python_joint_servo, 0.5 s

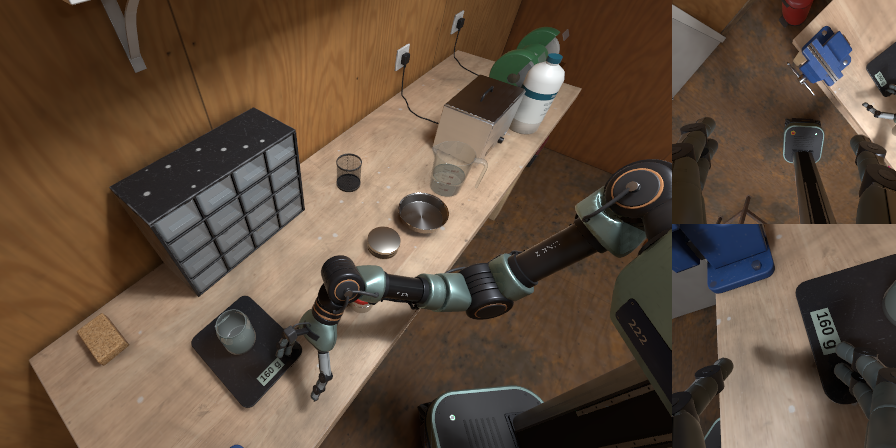R joints 29 -1 84 -155 86 -117, 653 -132 56, 41 43 -80, 56 -82 -15, 100, tips 0 -59 146, 12 58 147, -12 58 147. L joints 112 0 4 0 -115 90, 659 238 434, 0 0 -100, 0 -100 0, 126, tips 0 75 145, 12 -74 147, -12 -74 147. Torso joints 746. Camera 589 82 793, -5 -63 -77, -100 8 -1
right.servo_j([0.501, -0.009, 1.474, -2.700, 1.500, -2.043])
right.gripper.move(0.100)
right.move_thumb(0.000, -0.059, 0.146)
right.move_index(0.012, 0.058, 0.147)
right.move_middle(-0.012, 0.058, 0.147)
left.servo_j([1.949, -0.001, 0.066, -0.001, -2.016, 1.571])
left.gripper.move(0.126)
left.move_thumb(0.000, 0.075, 0.145)
left.move_index(0.012, -0.074, 0.147)
left.move_middle(-0.012, -0.074, 0.147)
torso.move(0.746)

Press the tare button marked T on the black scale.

right.servo_j([0.495, -0.007, 1.458, -2.696, 1.481, -2.054])
right.move_thumb(0.000, -0.059, 0.145)
left.servo_j([1.941, -0.001, 0.080, -0.001, -2.022, 1.571])
